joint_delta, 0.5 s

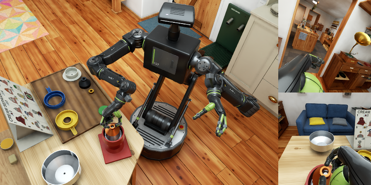R joints 81 20 -75 99 35 -96 124, 588 -27 963, 39 38 -84, 71 -71 0, 14, tips 17 26 107, 18 66 108, 7 45 63, -10 42 56, -22 42 51. L joints 33 69 2 143 30 -96 120, 446 370 1141, 89 -20 -41, -30 -93 -20, 96, tips 15 12 123, 21 -106 124, 4 -106 125, -13 -107 122, -28 -104 102. Torso joints 337. Base. Camera 1061 377 1965, -57 -31 -76, -52 85 3

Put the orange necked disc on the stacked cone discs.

R497500499500496503502486t500506497i501491496m500500501r500500501l501500501 L499500501500500501500500 B500500500
